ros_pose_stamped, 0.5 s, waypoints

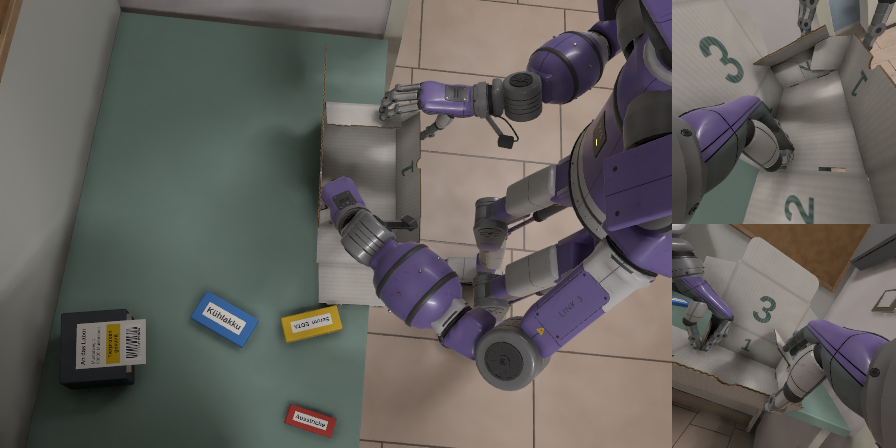R 333 -94 89, 55 8 -83, 83 -8 55, 83, tips 15 -3 125, 21 94 126, 4 96 126, -12 97 122. L 429 58 17, -2 -13 -99, -49 87 -10, 0, tips 15 -33 123, 20 -46 124, 4 -46 124, -12 -47 122. Base. Camera 482 586 1354, -3 -35 -94, -100 -8 6
right_pose: {position: {x: 0.3328, y: -0.0943, z: 0.0885}, orientation: {x: 0.696, y: 0.656, z: 0.240, w: 0.166}}
right_gripper: {position: 0.0830}
right_thumb: {thumb_x: 0.0151, thumb_y: -0.0031, thumb_z: 0.1245}
right_index: {index_x: 0.0205, index_y: 0.0938, index_z: 0.1256}
right_middle: {middle_x: 0.0041, middle_y: 0.0961, middle_z: 0.1257}
right_ring: {ring_x: -0.0124, ring_y: 0.0966, ring_z: 0.1218}
left_pose: {position: {x: 0.4288, y: 0.0582, z: 0.0174}, orientation: {x: 0.251, y: -0.966, z: 0.059, w: 0.028}}
left_gripper: {position: 0.0000}
left_thumb: {thumb_x: 0.0145, thumb_y: -0.0333, thumb_z: 0.1226}
left_index: {index_x: 0.0198, index_y: -0.0461, index_z: 0.1239}
left_middle: {middle_x: 0.0036, middle_y: -0.0465, middle_z: 0.1243}
left_ring: {ring_x: -0.0122, ring_y: -0.0474, ring_z: 0.1220}
base: {forward: 0.0000, left: 0.0000, turn_left: 0.000}

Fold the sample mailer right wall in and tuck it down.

right_pose: {position: {x: 0.3712, y: -0.0821, z: 0.0843}, orientation: {x: 0.697, y: 0.686, z: 0.180, w: 0.108}}
right_gripper: {position: 0.0824}
right_thumb: {thumb_x: 0.0150, thumb_y: -0.0016, thumb_z: 0.1244}
right_index: {index_x: 0.0216, index_y: 0.0941, index_z: 0.1253}
right_middle: {middle_x: 0.0041, middle_y: 0.0962, middle_z: 0.1257}
right_ring: {ring_x: -0.0124, ring_y: 0.0967, ring_z: 0.1218}
left_pose: {position: {x: 0.4244, y: 0.0617, z: 0.0035}, orientation: {x: 0.254, y: -0.965, z: 0.055, w: 0.036}}
left_thumb: {thumb_x: 0.0165, thumb_y: -0.0459, thumb_z: 0.1190}
left_index: {index_x: 0.0196, index_y: -0.0383, index_z: 0.1203}
left_middle: {middle_x: 0.0043, middle_y: -0.0416, middle_z: 0.1227}
left_ring: {ring_x: -0.0121, ring_y: -0.0456, ring_z: 0.1206}
base: {forward: 0.0002, left: -0.0001, turn_left: 0.000}
